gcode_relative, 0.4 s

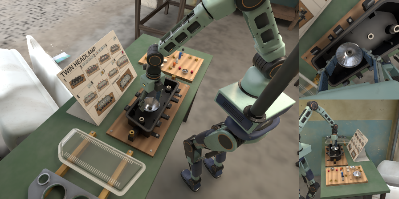R 248 436 67, 0 0 -100, 18 -98 0, 92. Base. Camera -259 779 765, 56 -37 -74, -49 -87 6

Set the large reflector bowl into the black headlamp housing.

G91 G1 X-2.4 Y-2.7 Z0.5 A-0.1 B-0.5 C0.0 S88.0
